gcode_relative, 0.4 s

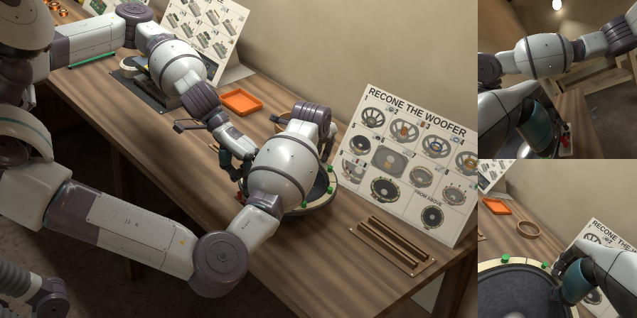R 872 -42 130, 5 5 -100, 76 64 7, 22, tips 22 37 153, 34 79 155, 10 79 155. L 637 -125 148, 11 -33 -94, -57 75 -33, 0, tips 29 -55 100, 26 -59 153, 8 -55 93. Base. Camera 215 -1285 1172, 26 75 -60, 95 -30 3

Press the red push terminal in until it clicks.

T1 G91 G1 X0.0 Y0.0 Z0.0 A0.0 B0.0 C0.0 S22.9
T1 M100 (index) -0.6 1.0 0.1
T1 M100 (middle) -1.2 -0.7 -0.5
T2 G91 G1 X-8.5 Y22.0 Z-4.0
T2 M100 (index) 0.4 -0.7 0.3
